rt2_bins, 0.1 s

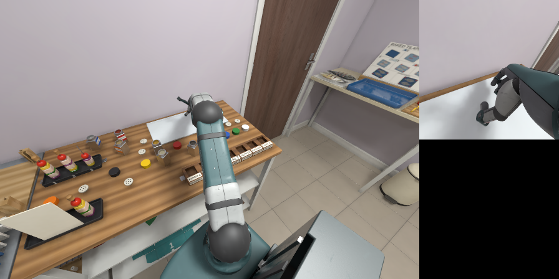R 751 -365 926, 49 21 -84, 42 -91 2, 30, tips 16 16 107, 16 78 108, 6 43 74. Base. Head -42 44. Camera 1 118 1521, 54 -48 -69, -67 -74 0

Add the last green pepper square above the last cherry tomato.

0 127 110 125 129 128 124 176 128 128 128 128 128 128 128 128 128 128 128 128 128 128
